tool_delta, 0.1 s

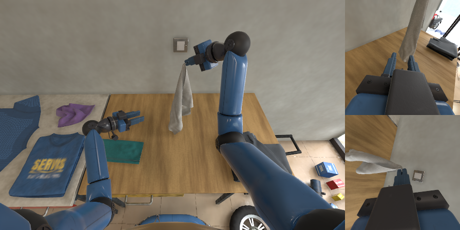R 70 373 581, -56 61 56, -38 -79 49, 2. L -167 621 482, 78 30 54, 57 0 -82, 34. Base. Head 0 52. Camera 1656, 0 78 62, 100 0 0

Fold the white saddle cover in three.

R500500500500500500499 B500500500 E499500
